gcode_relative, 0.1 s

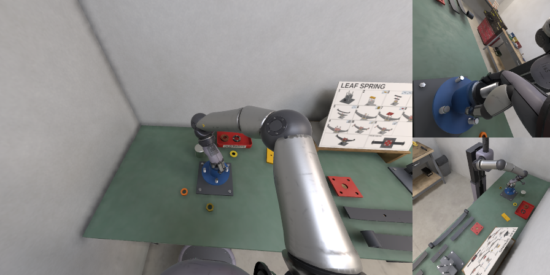R 432 -15 127, 0 -3 -100, -82 -58 1, 50, tips 11 7 104, 20 71 105, 6 69 106, -8 36 47. Base. Head 4 49. Camera 130 5 646, 66 5 -75, 7 -100 0

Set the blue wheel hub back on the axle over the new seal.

G91 G1 X0.0 Y0.0 Z0.0 A0.0 B0.0 C0.0 S52.6
M100 (thumb) 0.2 -1.5 0.0
M100 (index) -0.1 1.2 0.0
M100 (middle) 0.0 1.1 0.1
